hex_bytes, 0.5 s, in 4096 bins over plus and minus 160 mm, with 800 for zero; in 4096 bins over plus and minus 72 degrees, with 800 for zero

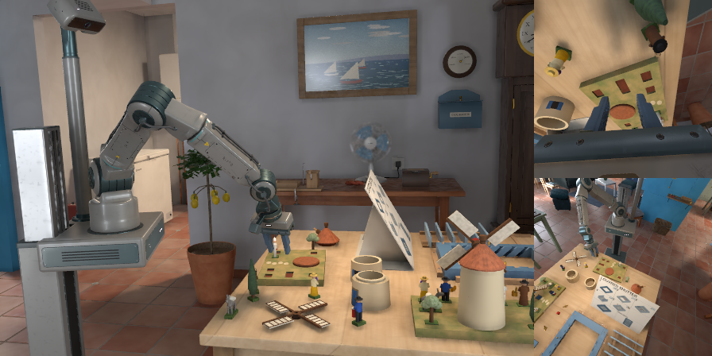R 19 423 1428, 17 90 40, -91 -1 42, 41. Base. Camera 1347, -1 15 99, 100 4 0

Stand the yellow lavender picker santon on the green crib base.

95D34682893E7FAAA7A08800800800
